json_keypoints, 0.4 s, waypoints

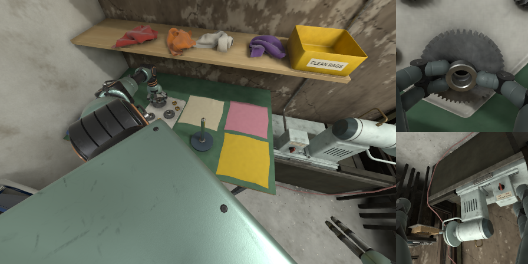R 418 -326 942, 57 1 -83, 0 100 1, 126, tips 0 -75 146, 12 74 147, -12 74 147. L 338 735 808, 0 0 -100, -87 50 0, 28, tips 0 24 129, 12 -21 130, -12 -22 131. Base. Head 49 57. Camera 99 55 1469, 36 40 -84, 75 -66 0
{"right": {"points": [350.5, -326.7, 1040.8, 418.5, -398.8, 941.2, 418.2, -252.7, 942.4], "thumb": [0.0, -74.9, 145.6], "index": [11.5, 73.7, 146.7], "middle": [-11.5, 73.7, 146.7]}, "left": {"points": [337.3, 735.1, 928.0, 317.1, 747.0, 808.0, 358.5, 723.4, 808.1], "thumb": [0.0, 23.5, 129.1], "index": [11.5, -21.1, 130.3], "middle": [-11.5, -21.5, 130.7]}, "base": [0.0, 0.0, 0.000], "head": [0.849, 1.001]}

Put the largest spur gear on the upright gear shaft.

{"right": {"points": [350.3, -327.6, 1040.8, 417.9, -400.0, 941.1, 418.1, -253.9, 942.3], "index": [11.5, 73.6, 146.8], "middle": [-11.5, 73.6, 146.8]}, "left": {"points": [331.2, 722.5, 951.0, 316.5, 731.2, 831.1, 346.1, 714.4, 831.0], "thumb": [0.0, 10.0, 122.3], "index": [11.5, -9.4, 124.5], "middle": [-11.5, -8.7, 124.6]}, "base": [0.1, 0.0, 0.000], "head": [0.847, 1.001]}
